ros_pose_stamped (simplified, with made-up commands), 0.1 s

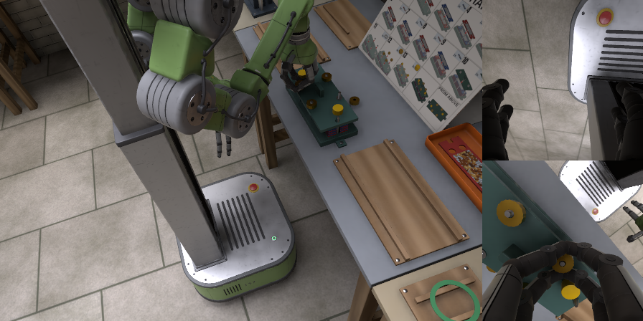R 317 -16 883, 0 0 -100, -74 67 -1, 0, tips 20 0 141, 18 6 146, -18 5 146, -18 -4 145. L 66 215 525, -24 12 -96, -2 -99 -12, 126, tips 18 74 147, 18 -74 147, -18 -74 147, -18 74 147. Base. Camera 21 -769 1601, 7 62 -78, 94 -30 -15
right_pose: {position: {x: 0.3166, y: -0.0158, z: 0.8829}, orientation: {x: -0.404, y: 0.915, z: -0.003, w: 0.000}}
right_gripper: {position: 0.0000}
right_thumb: {thumb_x: 0.0199, thumb_y: 0.0002, thumb_z: 0.1412}
right_index: {index_x: 0.0184, index_y: 0.0062, index_z: 0.1457}
right_middle: {middle_x: -0.0184, middle_y: 0.0045, middle_z: 0.1458}
right_ring: {ring_x: -0.0184, ring_y: -0.0043, ring_z: 0.1449}
left_pose: {position: {x: 0.0662, y: 0.2151, z: 0.5254}, orientation: {x: -0.990, y: 0.000, z: 0.124, w: 0.062}}
left_gripper: {position: 0.1261}
left_thumb: {thumb_x: 0.0184, thumb_y: 0.0740, thumb_z: 0.1466}
left_index: {index_x: 0.0184, index_y: -0.0741, index_z: 0.1465}
left_middle: {middle_x: -0.0184, middle_y: -0.0740, middle_z: 0.1466}
left_ring: {ring_x: -0.0184, ring_y: 0.0741, ring_z: 0.1465}
base: {forward: 0.0000, left: 0.0000, turn_left: 0.000}

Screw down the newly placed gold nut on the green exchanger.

right_pose: {position: {x: 0.3161, y: -0.0165, z: 0.8836}, orientation: {x: -0.153, y: 0.988, z: -0.003, w: -0.001}}
right_thumb: {thumb_x: 0.0179, thumb_y: 0.0242, thumb_z: 0.1234}
right_index: {index_x: 0.0184, index_y: -0.0373, index_z: 0.1077}
right_middle: {middle_x: -0.0184, middle_y: -0.0413, middle_z: 0.1050}
right_ring: {ring_x: -0.0184, ring_y: 0.0396, ring_z: 0.1070}
left_pose: {position: {x: 0.0662, y: 0.2148, z: 0.5254}, orientation: {x: -0.990, y: 0.000, z: 0.124, w: 0.062}}
base: {forward: 0.0001, left: -0.0001, turn_left: 0.000}
